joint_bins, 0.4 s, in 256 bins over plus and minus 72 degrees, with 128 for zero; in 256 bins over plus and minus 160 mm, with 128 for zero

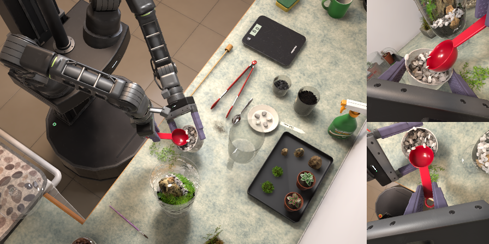R joints -16 18 -6 90 -15 65 154, 558 -160 1062, 18 11 -98, 64 -77 3, 21. L joints -38 40 -23 113 158 36 -33, 652 -89 996, 77 -55 -32, -60 -49 -63, 87. Torso joints 537. Camera 959 -575 2375, -24 35 -91, 83 56 -1

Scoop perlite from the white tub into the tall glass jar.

126 138 128 118 126 134 131 0 128 128 128 128 128 128 128 181 128
